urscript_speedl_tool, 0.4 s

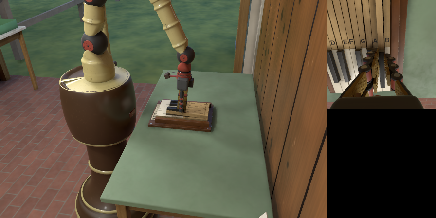R 65 733 1211, -7 100 1, -20 -1 -98, 10. Base. Camera 1640, -2 52 85, 100 3 0

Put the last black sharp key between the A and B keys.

speedl(in_tool([-0.003, 0.000, 0.027, 0.00, 0.08, 0.00]), a=5)
rq_move(255)
set_base([0.000, 0.000, 0.000])
